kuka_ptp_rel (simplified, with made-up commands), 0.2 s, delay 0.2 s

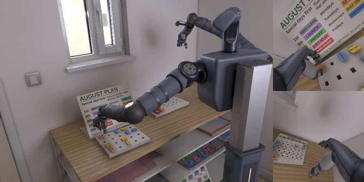R joints 108 18 -72 77 -110 97 -126, 614 -54 516, 0 0 -100, 100 0 0, 96, tips 15 -12 123, 21 106 124, 4 106 125, -13 107 122, -28 104 102. L joints -46 63 33 90 71 -33 0, 381 632 77, 7 1 -100, -96 -25 -7, 30, tips 15 -25 124, 24 -69 126, 7 -70 126, -10 -40 66, -21 -40 59. Torso joints 765. Base. Camera -792 725 745, 90 -26 -34, -29 -95 -6

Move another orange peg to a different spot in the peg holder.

L: PTP_REL {A1 0.65, A2 -0.06, A3 -0.96, A4 -0.69, A5 0.46, A6 0.49, A7 -0.71}
L: GRIP(29.3)
